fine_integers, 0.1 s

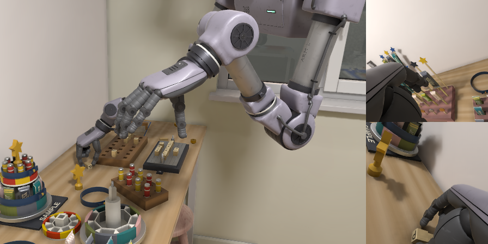R 502 -405 20, 5 2 -100, 99 11 5, 13, tips 15 27 124, 22 66 126, 5 43 74, -11 40 66, -27 38 59. L 439 260 394, 17 0 -99, -99 0 -17, 96, tips 15 12 123, 26 -105 124, 5 -106 125, -16 -106 122, -40 -102 103. Base. Camera 603 833 620, -34 -88 -33, -94 35 5
50167,-40459,2028,20807,23222,718,1293,1489,2674,12402,2217,6621,12573,500,4313,7421,-1133,4026,6564,-2708,3776,5915,43949,26008,39409,-21345,21297,-1826,9600,1503,1199,12309,2592,-10543,12444,500,-10619,12530,-1612,-10634,12168,-3972,-10202,10318,0,0,0

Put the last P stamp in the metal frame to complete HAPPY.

50160,-40464,1868,20805,23216,707,1331,1493,2627,12405,2195,6597,12497,500,4306,7359,-1150,4024,6574,-2735,3754,5880,43943,26005,39407,-21348,21302,-1827,9600,1500,1196,12309,2592,-10541,12444,500,-10618,12530,-1612,-10634,12168,-3972,-10202,10319,-5,0,0
